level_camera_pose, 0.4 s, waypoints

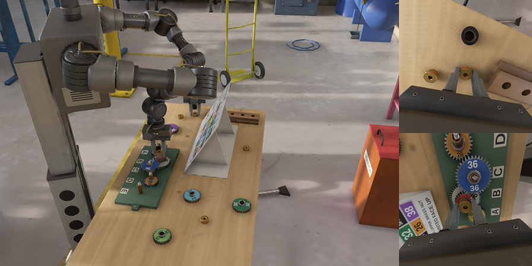R -189 908 1198, 0 100 0, -100 0 9, 28. L -46 973 1603, 0 100 -1, 100 0 -8, 28. Base. Camera 988, -1 56 83, 100 2 0
R453727550500600500400500509028 L488743651500600499600500492028 B500500500

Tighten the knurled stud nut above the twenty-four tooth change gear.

R453727549500600500416500555000 L489743651500600499600500492000
